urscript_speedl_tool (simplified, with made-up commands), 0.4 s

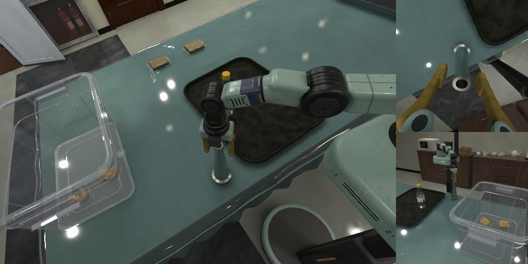R -10 533 310, 0 100 1, 97 0 -24, 60. Camera 756, -12 81 58, 99 14 0

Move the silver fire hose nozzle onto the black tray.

speedl(in_tool([-0.001, -0.001, 0.001, 0.01, -0.01, 0.00]), a=5)
rq_move(205)
